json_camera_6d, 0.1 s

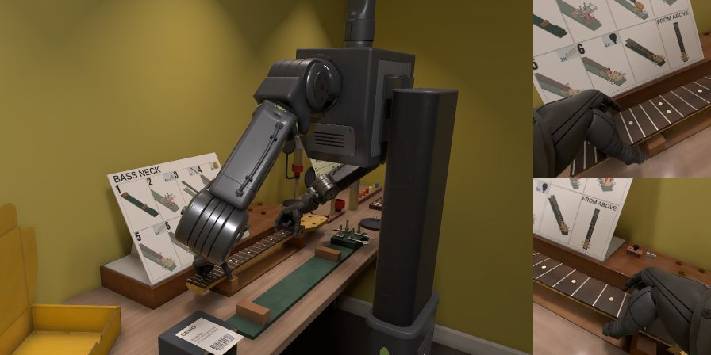R 63 184 1404, -26 95 -14, -84 -15 53, 41, tips 13 3 105, 13 76 106, 6 37 63, -9 34 55, -18 33 50. L -133 250 1115, 22 79 57, 84 15 -53, 51, tips 13 3 104, 12 -83 105, 5 -37 63, -9 -33 56, -18 -32 50. Base. Camera 525, 3 -97 -24
{"right": {"position": [0.063, 0.184, 1.404], "rotation": [-0.479, -0.259, -0.839, -0.838, -0.151, 0.525], "gripper": 0.041, "thumb": [0.013, 0.003, 0.105], "index": [0.013, 0.076, 0.106], "middle": [0.006, 0.037, 0.063], "ring": [-0.009, 0.034, 0.055], "little": [-0.018, 0.033, 0.050]}, "left": {"position": [-0.133, 0.250, 1.115], "rotation": [0.505, -0.593, 0.627, 0.836, 0.154, -0.527], "gripper": 0.051, "thumb": [0.013, 0.003, 0.104], "index": [0.012, -0.083, 0.105], "middle": [0.005, -0.037, 0.063], "ring": [-0.009, -0.033, 0.056], "little": [-0.018, -0.032, 0.050]}, "base": [0.000, 0.000, 0.000]}

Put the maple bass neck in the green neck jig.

{"right": {"position": [0.062, 0.186, 1.403], "rotation": [-0.479, -0.258, -0.839, -0.838, -0.151, 0.524], "gripper": 0.041, "thumb": [0.013, 0.004, 0.105], "index": [0.013, 0.076, 0.106], "middle": [0.006, 0.037, 0.062], "ring": [-0.009, 0.034, 0.056], "little": [-0.018, 0.033, 0.050]}, "left": {"position": [-0.133, 0.251, 1.116], "rotation": [0.505, -0.592, 0.628, 0.836, 0.155, -0.527], "gripper": 0.050, "thumb": [0.013, 0.004, 0.104], "index": [0.012, -0.083, 0.105], "middle": [0.005, -0.037, 0.063], "ring": [-0.008, -0.033, 0.056], "little": [-0.018, -0.032, 0.050]}, "base": [0.000, 0.000, 0.000]}
